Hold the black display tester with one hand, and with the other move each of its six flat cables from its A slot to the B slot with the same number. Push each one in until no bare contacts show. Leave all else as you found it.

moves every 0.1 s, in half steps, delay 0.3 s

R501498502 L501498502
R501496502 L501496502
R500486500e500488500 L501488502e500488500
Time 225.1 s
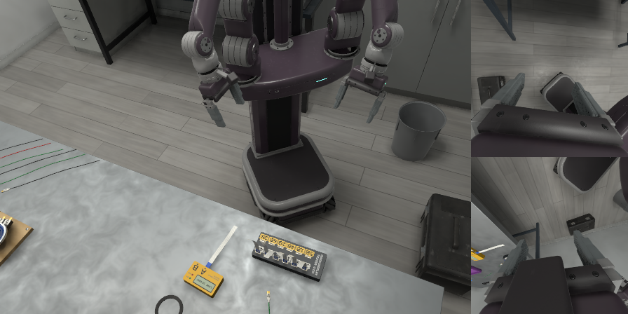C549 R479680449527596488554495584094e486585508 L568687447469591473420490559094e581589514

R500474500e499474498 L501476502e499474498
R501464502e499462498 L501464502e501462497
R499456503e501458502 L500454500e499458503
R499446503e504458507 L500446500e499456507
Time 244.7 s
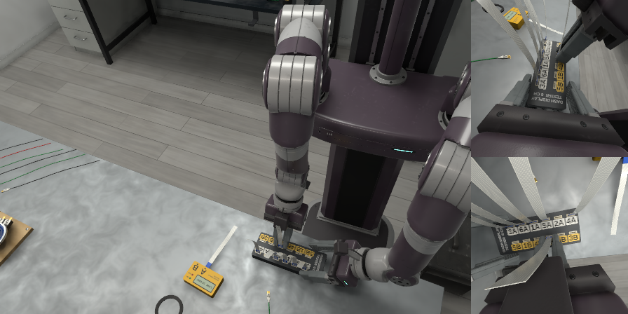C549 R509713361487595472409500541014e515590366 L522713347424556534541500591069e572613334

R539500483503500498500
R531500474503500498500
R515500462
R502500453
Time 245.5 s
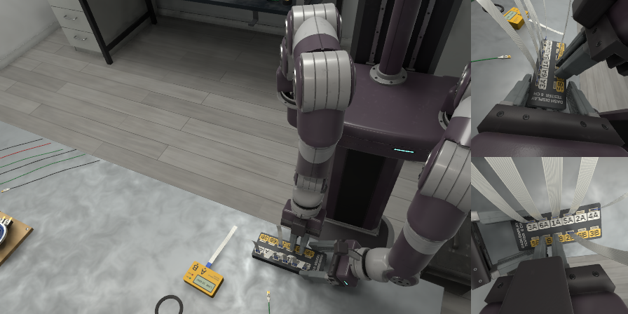C549 R518712353488596475409499541014e525588364 L522713347424556534541500591069e572613334

hold
hold
hold
hold
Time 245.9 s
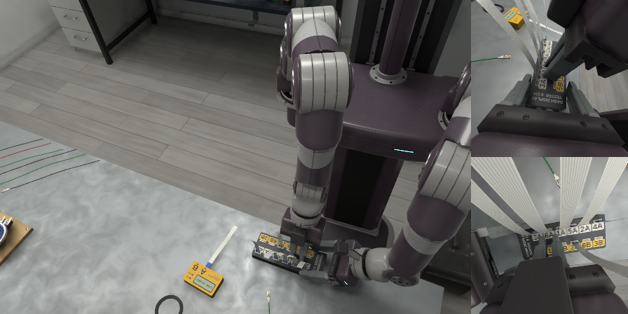C549 R518713350488596475409499541014e525588364 L522713347424556534541500591069e572613334

R497500495
R494502490
R493502488502500499500
R494500490
R495500491
hold
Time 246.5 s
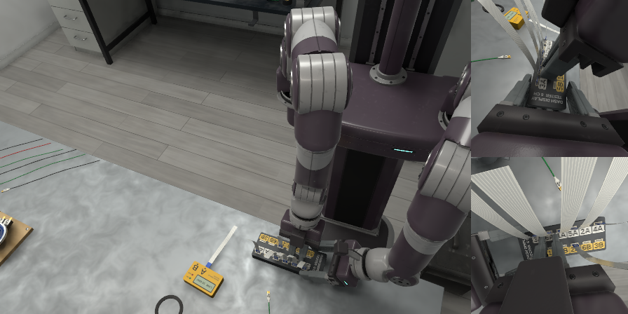C549 R517713348488596475409500541014e524588363 L522713347424556534541500591069e572613334

hold
R499498498500500500486
hold
hold
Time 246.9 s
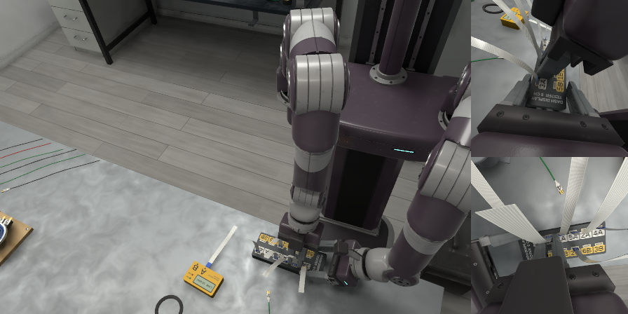C549 R516713347488596475409499541014e523588363 L522713347424556534541500591069e572613334

hold
hold
hold
hold
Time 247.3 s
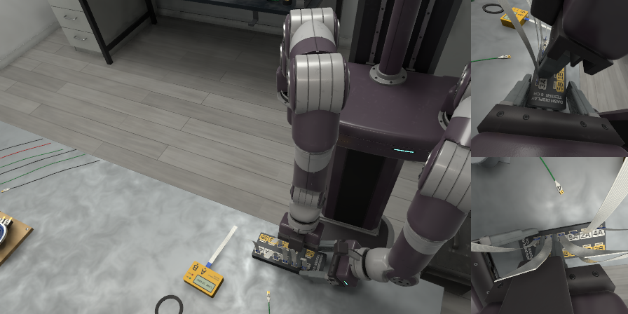C549 R516713347489596476409500541010e523588363 L522713347424556534541500591069e572613334

R499494498
R499490498
R499484498
R500482500
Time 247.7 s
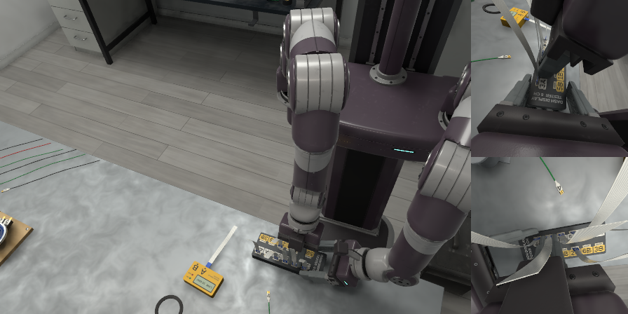C549 R516712347489596476409499541010e523588363 L522713347424556534541500591069e572613334

R504488511
R508496527
R510498543
R510498551
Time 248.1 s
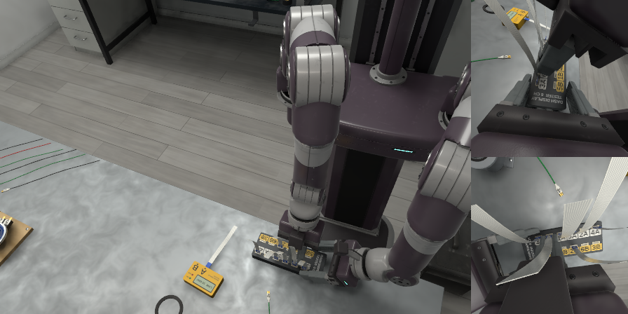C549 R516710348488596475409500541010e524585365 L522713347424556534541500591069e572613334

R504498548
R493500541
R479500532
R467500523
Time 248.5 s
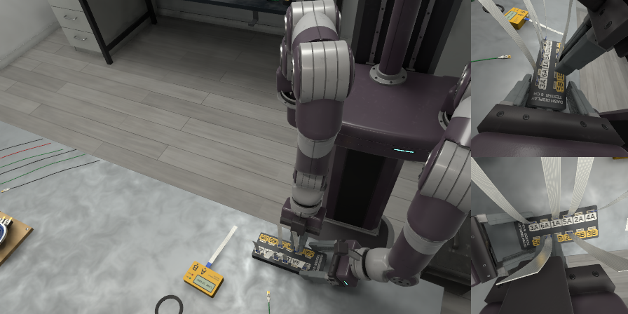C549 R518709358488596475409500541010e525585366 L522713347424556534541500591069e572613334

R456502520
R450502521
R454502512
R463502500
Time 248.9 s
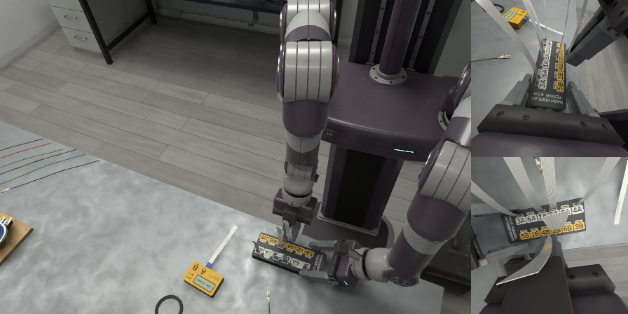C549 R510709364489596475409500541010e517585368 L522713347424556534541500591069e572613334

R476502490
R485502485
R491502489
hold
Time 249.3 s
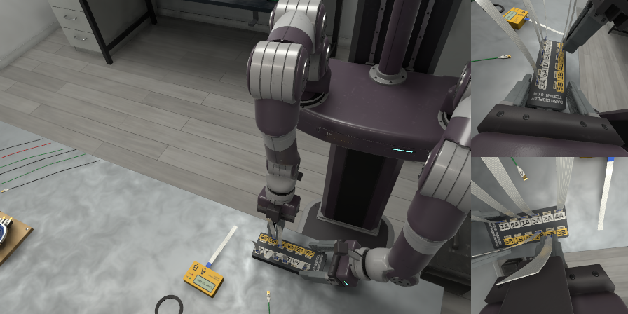C549 R504710364489596475409500541010e508586370 L522713347424556534541500591069e572613334

hold
hold
hold
hold
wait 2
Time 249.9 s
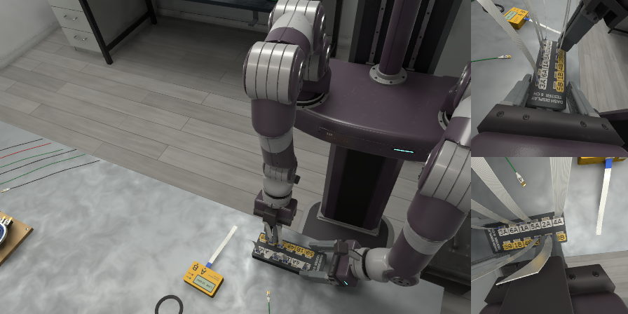C549 R503710362489596475409500541010e507586370 L522713347424556534541500591069e572613334

hold
R503500501
hold
R500500500
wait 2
R500502500
R502506499
R502506499
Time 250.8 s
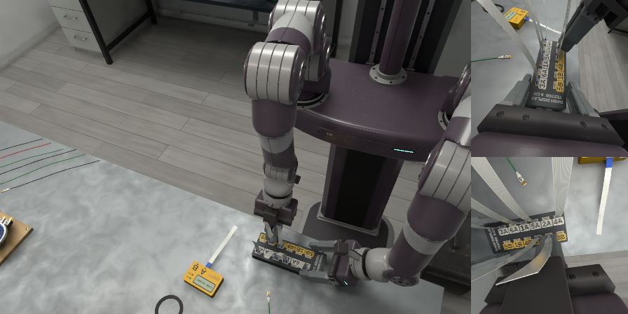C549 R503710362489596475409500541010e507586370 L522713347424556534541500591069e572613334

R500506500
R500508500
R500508500
R500506500
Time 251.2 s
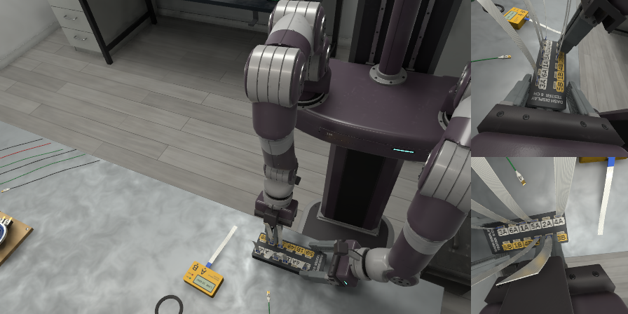C549 R503712362488596475409500541010e507587369 L522713347424556534541500591069e572613334

hold
hold
R500510500
R501514502500500500500
R501512502
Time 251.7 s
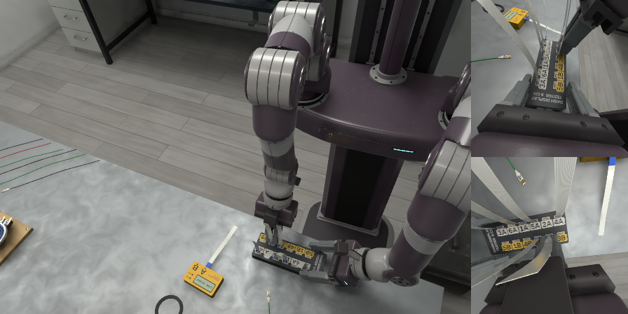C549 R503712362488596475409500541010e507588369 L522713347424556534541500591069e572613334

hold
R501504502
R501502502
R501500502
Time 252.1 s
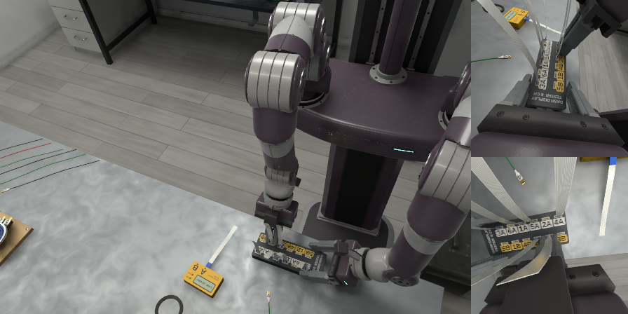C549 R503713362488596474409500541010e507589368 L522713347424556534541500591069e572613334

hold
hold
R501500502500500500510
R501500502500500500504
hold
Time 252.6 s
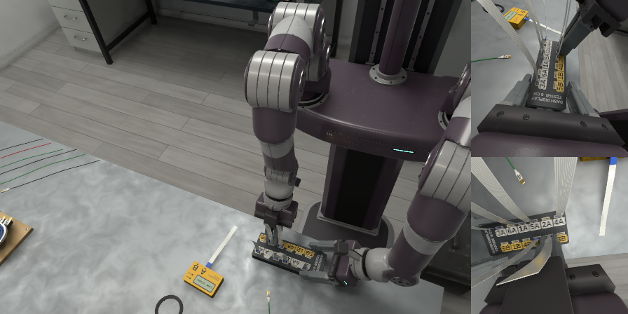C549 R503713362488596475409500541010e507589368 L522713347424556534541500591069e572613334

hold
R505500504
R515498515
R526496513
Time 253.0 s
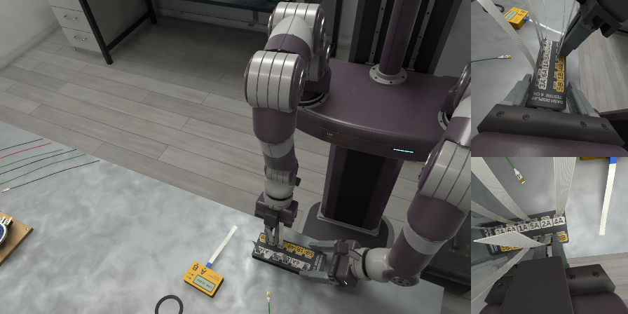C549 R503713363488596475409500541014e507589368 L522713347424556534541500591069e572613334

R537496500
R546498488502498499500
R553498480
R547500474
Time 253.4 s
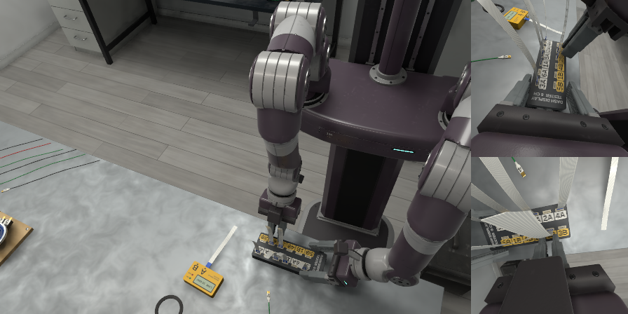C549 R508712364488596475409499541014e513589367 L522713347424556534541500591069e572613334

R530500467
R514500463
R504502459
R509502458
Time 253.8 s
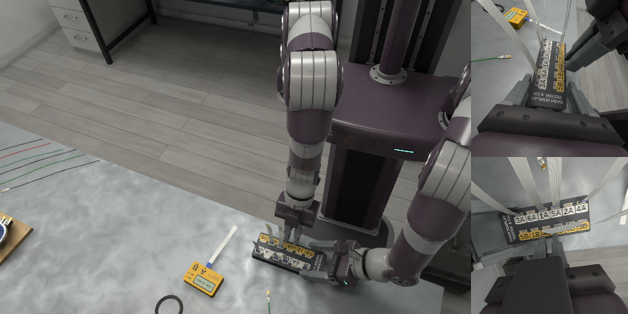C549 R517712360488596475409499541014e524588365 L522713347424556534541500591069e572613334

R522500465
R526500472
R520500478
R510500485
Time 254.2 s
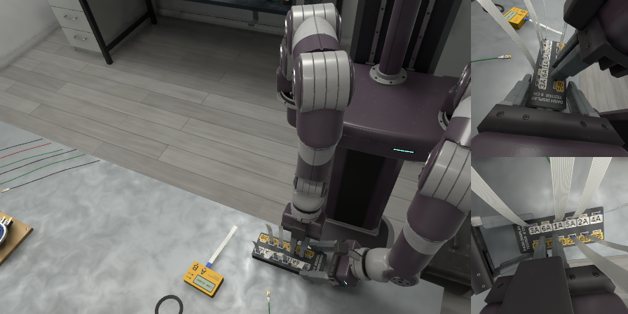C549 R519713351488596475409499541014e527588364 L522713347424556534541500591069e572613334

hold
hold
hold
hold
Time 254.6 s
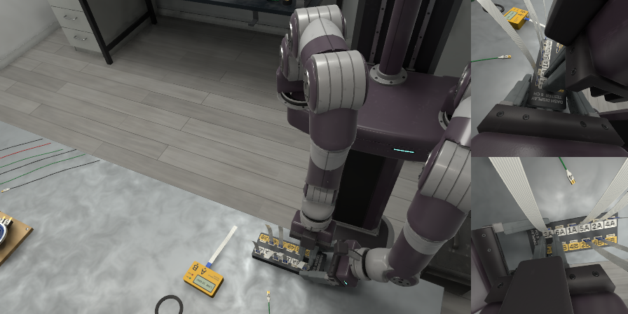C549 R523713347488596475409499540014e530588363 L522713347424556534541500591069e572613334

hold
hold
hold
R498498501
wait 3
R496502493
R493502488500502500500
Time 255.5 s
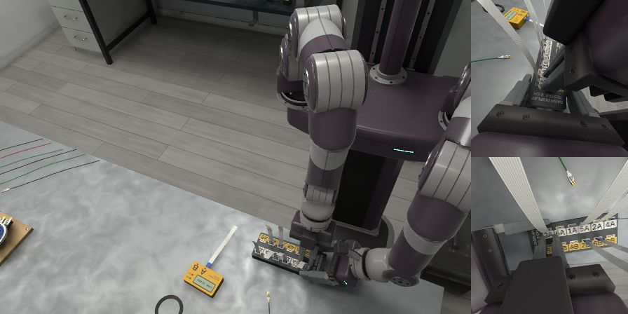C549 R523713347488596475409499540014e530588364 L522713347424556534541500591069e572613334

R493500488
R494500490
R496500493
R497500495
hold
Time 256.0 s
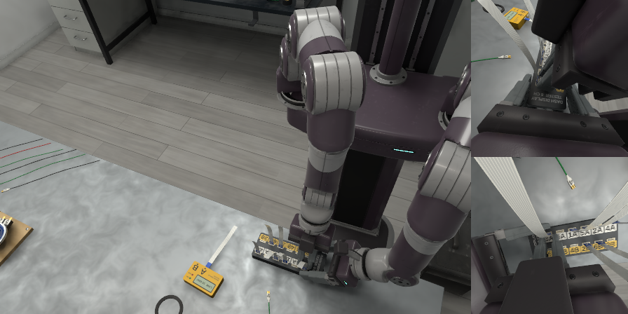C549 R522713345488596476409499541014e529588363 L522713347424556534541500591069e572613334

hold
R500500500500500500486
hold
R498500501
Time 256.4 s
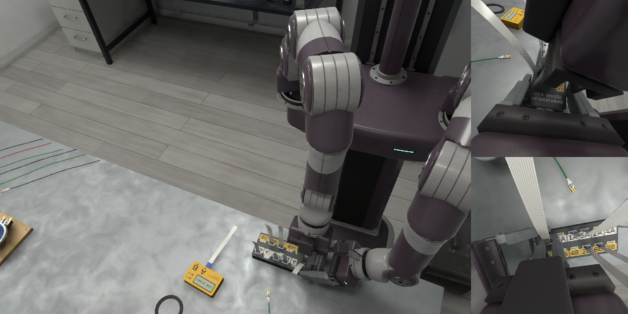C549 R521713344488596475409499541014e528588363 L522713347424556534541500591069e572613334

hold
hold
hold
hold
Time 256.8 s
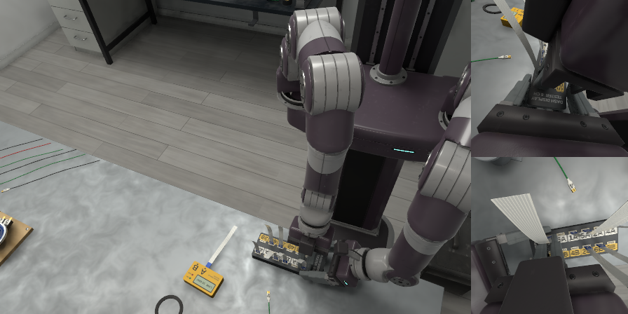C549 R521713344488596475409500541010e528588363 L522713347424556534541500591069e572613334

R498496501
R498490501
R498482501
R499478503498500501500
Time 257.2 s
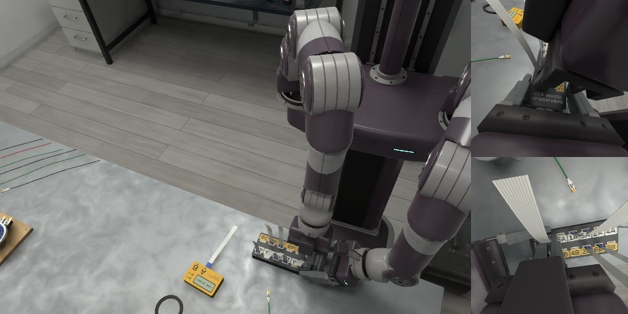C549 R521713344489596475409500541010e528588363 L522713347424556534541500591069e572613334

R503488514
R503498526
R493500529
R481500531
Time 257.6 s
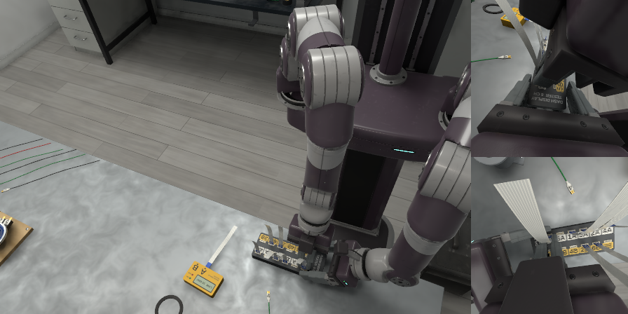C549 R522710345488596475409499541010e529585364 L522713347424556534541500591069e572613334

R476500531
R481498536
R491498537
R499498539
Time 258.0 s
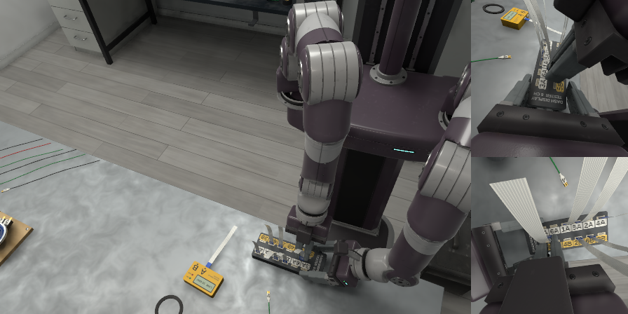C549 R519710351488596475409500541010e526585366 L522713347424556534541500591069e572613334

R491498533
R477500529
R462502526e453506501
R447502525501500502500e438506505
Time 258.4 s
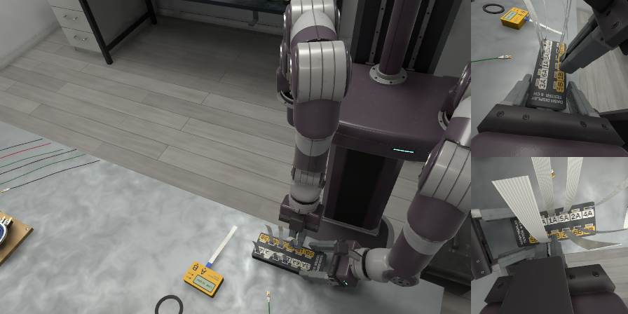C549 R517709359488596475409500541010e523585367 L522713347424556534541500591069e572613334

R441502526e430506514
R442502523e433504519
R450500514e443502518
R460502502
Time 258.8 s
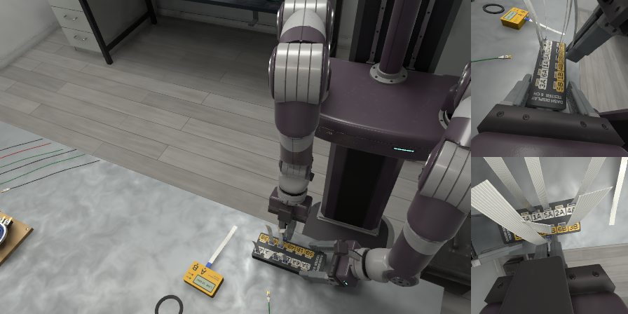C549 R507710365489596475409500541010e511586369 L522713347424556534541500591069e572613333

R474502490
R485502485
R494500490
hold
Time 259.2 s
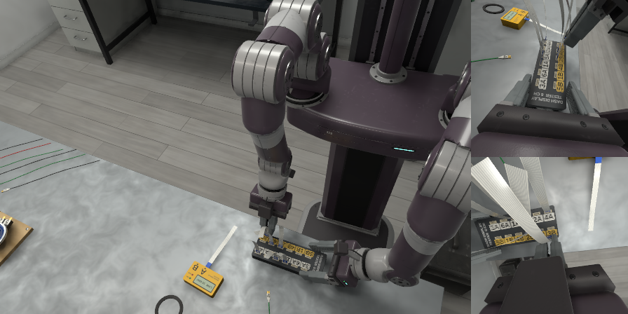C549 R498710366488596475409499541010e501586372 L522713347424556534541500591069e572613333

hold
hold
hold
hold
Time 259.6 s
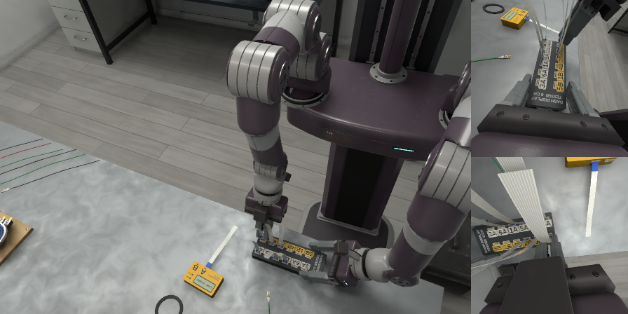C549 R497711365488596475409499541010e501586372 L522713347424556534541500591069e572613333

hold
hold
hold
hold
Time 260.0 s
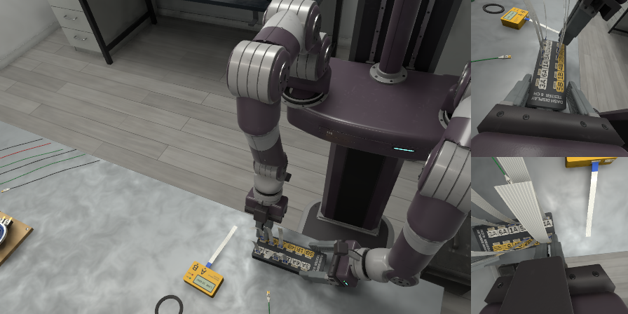C549 R497710365488596475409499541010e501586372 L522713347424556534541500591069e572613333

R499502498
R499504498499500498500
R500506500
R500506500
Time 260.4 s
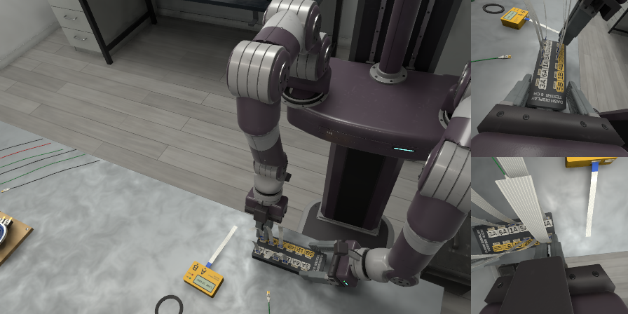C549 R497711365488596475409499541010e501586371 L522713347424556534541500591069e572613333

R500506500
R500508500
R500510500
hold
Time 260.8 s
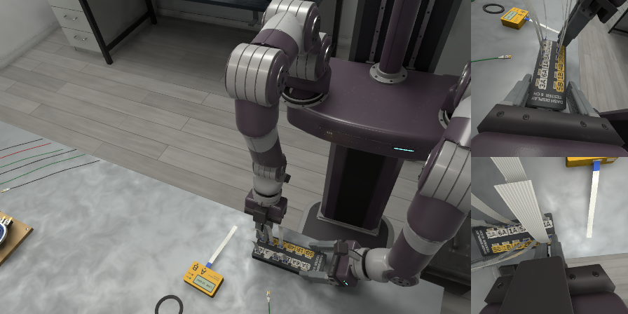C549 R497712365489596475409500541010e500588371 L522713347424556534541500591069e572613333

hold
R500502500
R501496502
hold
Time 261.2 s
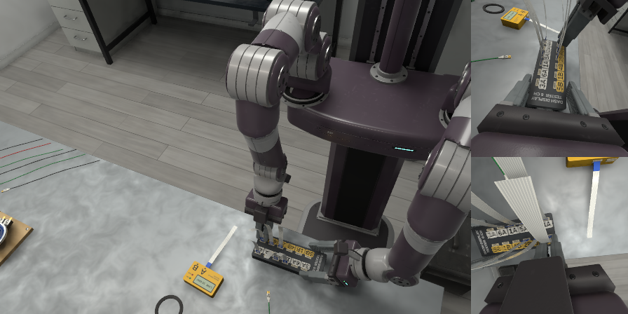C549 R497712365488596474409500541010e500588371 L522713347424556534541500591069e572613333

R503496501
hold
R499500498
R499504498
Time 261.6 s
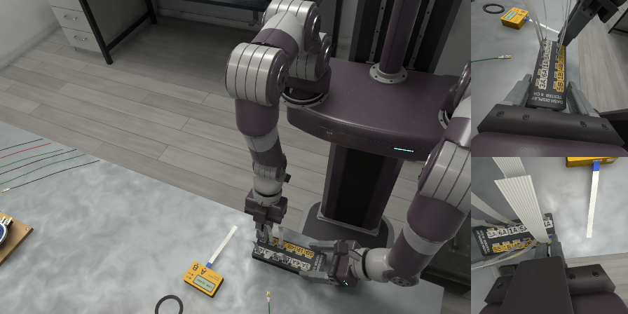C549 R497711365489596475409500541010e501587371 L522713347424556534541500591069e572613333

R500506500
R501508502
R501508502
R501508502
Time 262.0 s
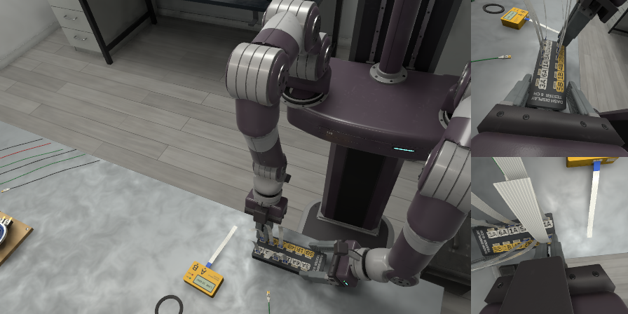C549 R497712364489596475409500541010e500588371 L522713347424556534541500591069e572613333

hold
hold
hold
R501510502498500501500
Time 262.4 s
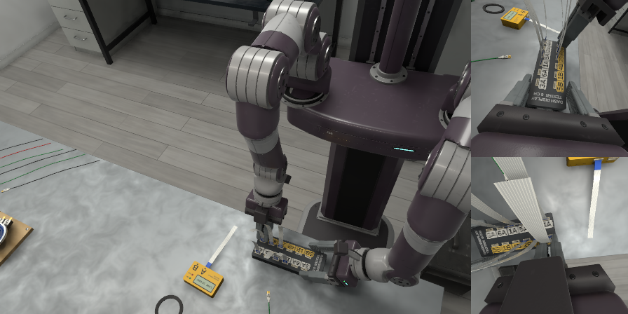C549 R497712364488596474409500541010e500588371 L522713347424556534541500591069e572613333

R501514502495500503500
hold
R498508501500500500500
R498506501
R498502501
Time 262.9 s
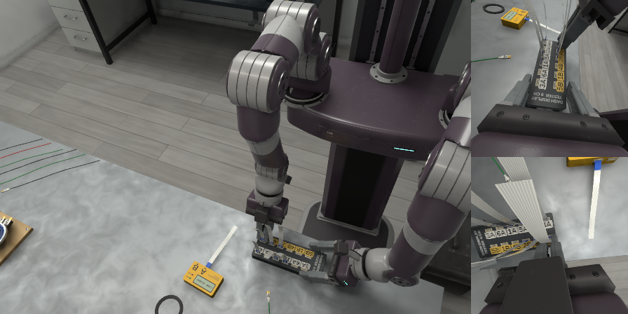C549 R497713365487595471409500541010e500590371 L522713347424556534541500591069e572613333

hold
hold
R500502500500500500510
R500502500502500499504
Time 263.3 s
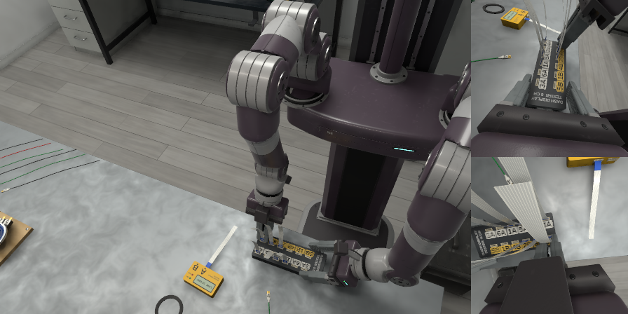C549 R497713365487595471409500541010e500590371 L522713347424556534541500591069e572613333

hold
R500500500
R501498502
R502496512
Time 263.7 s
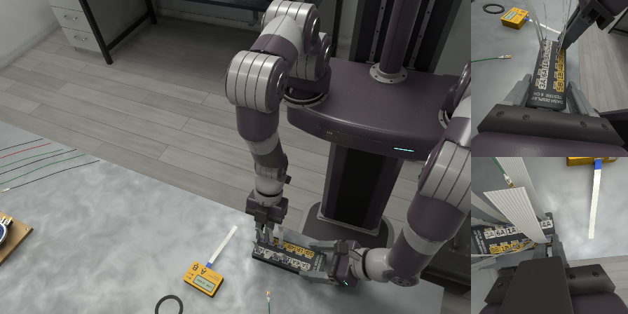C549 R497714365487595472409500541014e500590371 L522713347424556534541500591069e572613333

R504494523
R495492528503500501500
R481492527505502502500
R463488523508502502500
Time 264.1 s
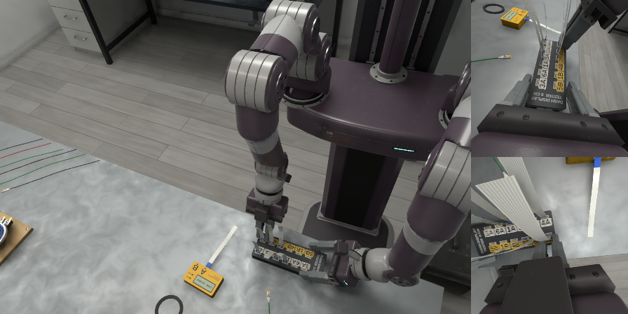C549 R498713368487595472409500541014e499590372 L522713347424556534541500591069e572613333

R451486523513502502500
R449486519512502500500
R455488514511502499500
R466492501511500499500
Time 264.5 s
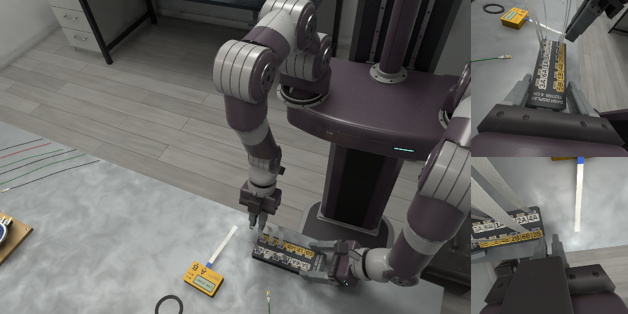C549 R491710372486596477409497541014e493586377 L522713347424556534541500591069e572613333

R475494484511500496500
R481496465513500490500
R482498455514500488500
R479500445518500488500
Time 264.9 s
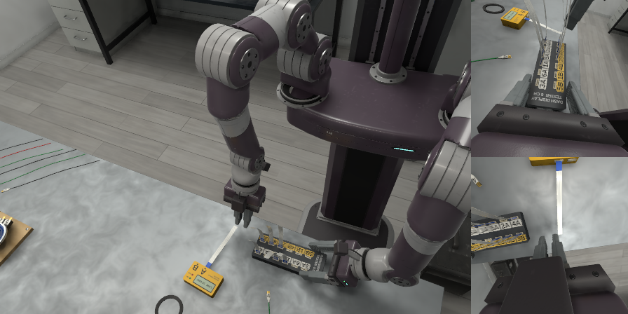C549 R483709373488598485409496541014e489583380 L522713347424556534541500591069e572613333

R476500436520500487500
R475500431519500485500
R476500433522500486500
R479500441521500488500
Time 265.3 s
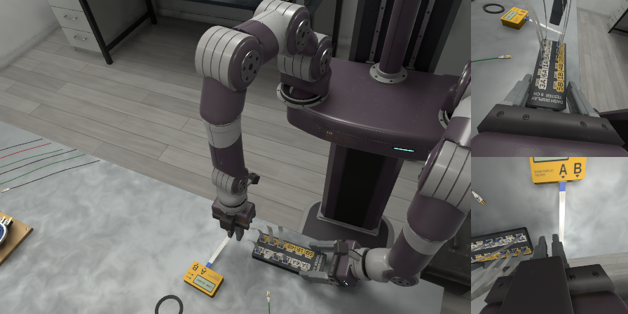C549 R478709361498600498409499541014e489584376 L522713347424556534541500591069e572613333

R484500451516500491500
R497500463512500493500
R509502472510500497500
R527502478506498499500
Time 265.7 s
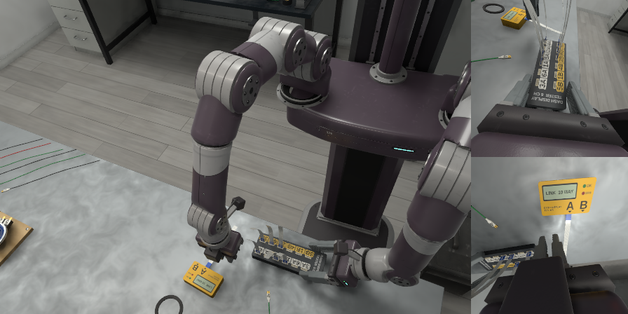C549 R473709348507599512409502541014e488591369 L522713347424556534541500591069e572613334

R543502478506498499500
R560502476506500499500
R573504471506500499500
R572504474506500499500
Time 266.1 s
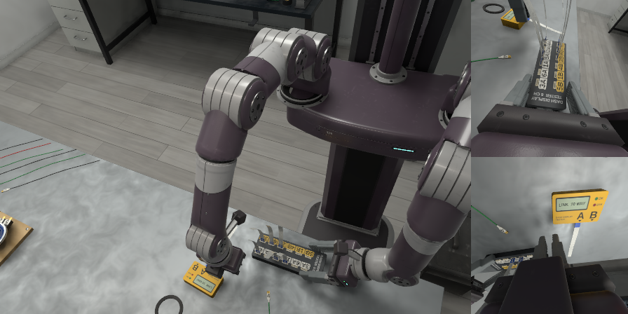C549 R480709342509598520409500541014e492595365 L522713347424556534541500591069e572613334

R564504478505500497500
R551504490504500495500
R540506503
R531508522
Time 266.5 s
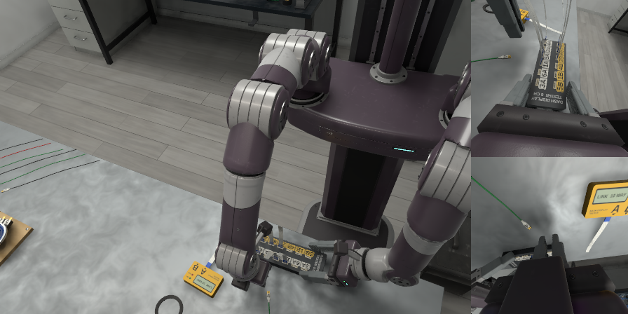C549 R494710337510597524409499540014e502597360 L522713347424556534541500591069e572613334

R522508536
R515508535
R511506528
R507504517
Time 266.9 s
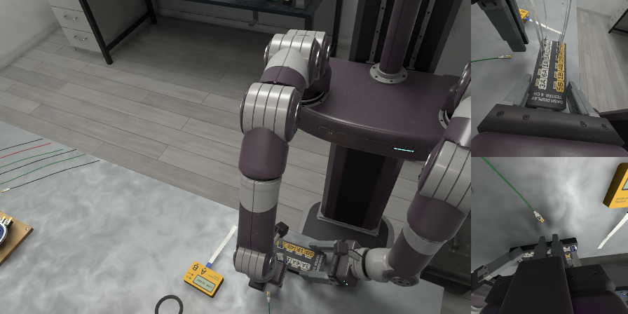C549 R500712342511596525409500541014e505596359 L522713347424556534541500591069e572613334

hold
hold
hold
hold
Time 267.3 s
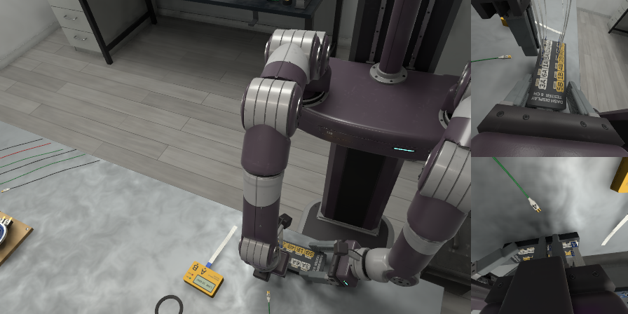C549 R502713344511596524409500540014e505596360 L522713347424556534541500591069e572613333

R502500508503500501500
R505502513
R506500515
R505500513
R504500507
R503500505
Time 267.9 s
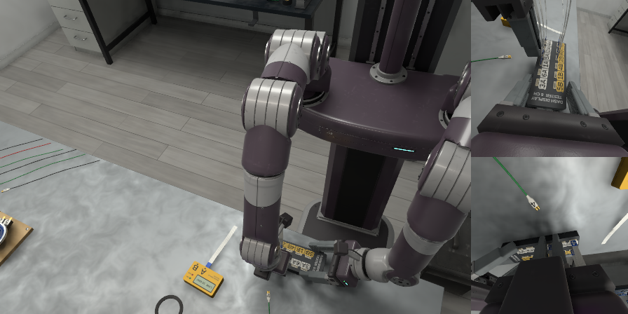C549 R502713347511596526409499541014e506595360 L522713347424556534541500591069e572613333

hold
hold
R500498500500500500486
hold
